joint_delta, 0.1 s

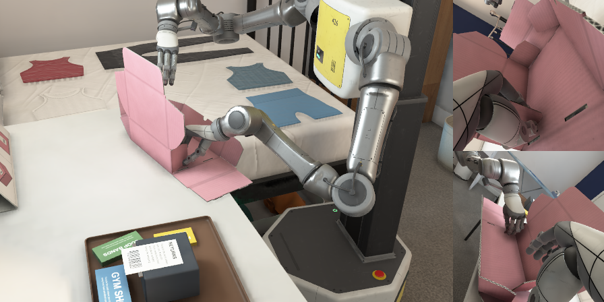R joints 42 50 -24 118 89 -71 -25, 596 -142 936, 16 20 -97, 13 97 22, 86, tips 10 0 134, 25 102 136, 6 102 136, -11 103 132. L joints 19 37 -35 126 19 -60 0, 598 147 799, 48 5 -88, -56 79 -26, 0, tips 18 -48 132, 20 -61 136, 6 -60 136, -11 -61 131. Torso joints 629. Base. Camera 779 1400 1578, -20 -84 -51, -97 23 1

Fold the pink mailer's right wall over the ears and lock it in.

R450536556469533528492505t499497500i500503500m500503500r500503500 L496496497484499509497500t503475487i501520491m500512494r500504498 T499 B500500500
